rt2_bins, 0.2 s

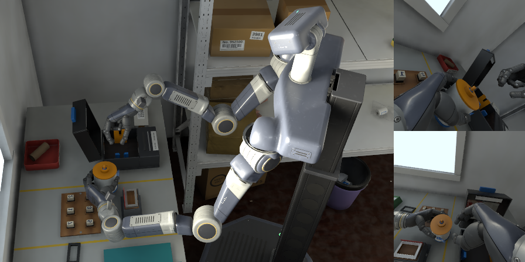R 583 150 195, -11 47 -87, 97 24 1, 20, tips 15 29 124, 24 65 125, 7 64 125, -10 40 66, -21 39 60. L 596 235 89, 5 -99 -16, -100 -5 2, 74, tips 13 -5 124, 20 -94 126, 4 -94 126, -12 -95 122, -28 -91 109. Base. Camera 28 1259 1549, 16 -67 -72, -95 -31 7

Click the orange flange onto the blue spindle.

0 120 100 133 172 139 124 241 128 132 127 127 125 128 128 126 127 128 128 127 128 128 127 124 121 146 123 127 127 97 128 128 128 128 128 128 128 128 128 128 128 128 128 128 128 128 128 128
